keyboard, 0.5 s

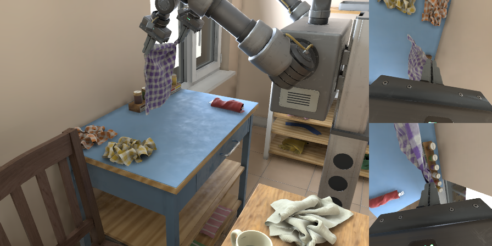R -17 276 1480, -43 87 25, -75 -50 43, 2. L -149 277 1246, -43 87 25, -75 -49 43, 2. Base. Camera 1385, 0 43 90, 100 1 0

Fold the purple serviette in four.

R> w1 x2 L> a1 s1 x2
